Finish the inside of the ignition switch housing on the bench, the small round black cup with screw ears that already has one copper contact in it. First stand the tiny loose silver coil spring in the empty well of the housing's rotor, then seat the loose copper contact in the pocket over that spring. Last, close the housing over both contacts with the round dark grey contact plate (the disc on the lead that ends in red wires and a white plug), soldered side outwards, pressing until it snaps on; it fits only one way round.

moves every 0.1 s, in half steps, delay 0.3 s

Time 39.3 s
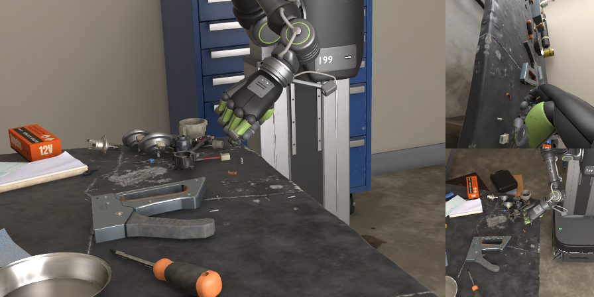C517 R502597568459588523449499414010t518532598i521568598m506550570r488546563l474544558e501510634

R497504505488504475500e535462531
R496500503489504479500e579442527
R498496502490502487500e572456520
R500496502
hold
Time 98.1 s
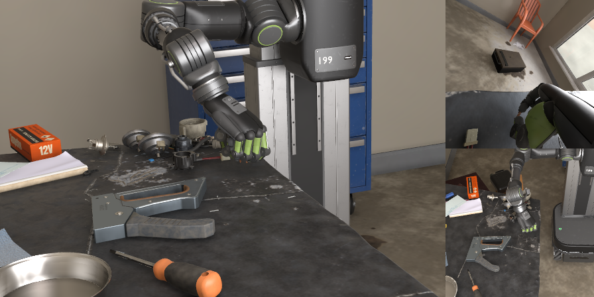C517 R505604560489599506587512453003t519535597i522561596m507550568r488546561l474545556e466550640

R502510498501500504500
R502512498503500504500
R502506500501500504500t500501499
R500506500m500500501
R500502500500500502500r500500501
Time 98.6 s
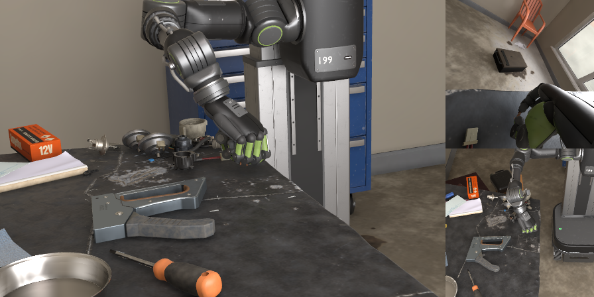C517 R505605560488599506588513454003t519536597i522561597m507550568r488546561l474545556e467550640

Rl500500501
R502498502
hold
hold
hold
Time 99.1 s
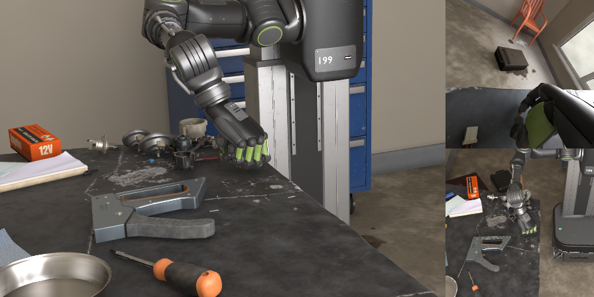C517 R504607559486599507587516454004t518535597i522561597m507550568r488546562l474545556e468549638

hold
Rt500501500i500499500
Rt500499500i500501500
Rt500498500i500502500
Rt500497500i500503500
Rt500497500i499506501m500500501r500500501l500500501
Rt500499500m500500502
Ri499503500r500500501l500499501
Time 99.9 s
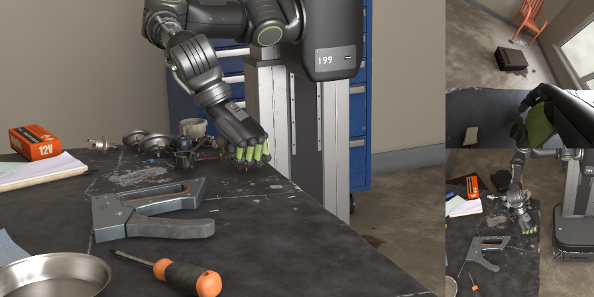C517 R505607560486599507587516454004t518535597i522562597m507550568r488546562l474545557e467549639

Rr500500501
hold
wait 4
R500502502500498498500
R501504504
R501506504498498498500
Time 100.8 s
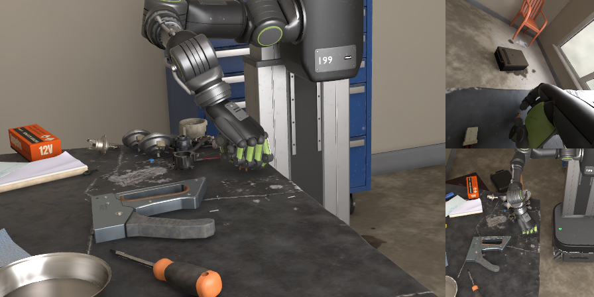C517 R505607560486599507587516454009t518533597i521568597m507550570r488546563l474544558e467549639

hold
hold
hold
Rt500505500i501495499
hold
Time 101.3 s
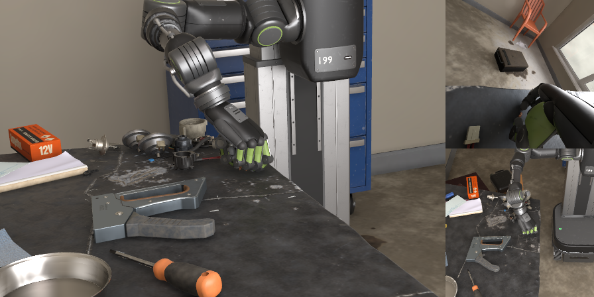C517 R505608560487599506588514455009t518533597i521567597m507550570r488546563l474544558e467550639

hold
Ri500496499
Rt500498499i500499499
Rm500500499r500500499l500500499
Rt500500499i500498500m500500498r500500498
Rl500500498
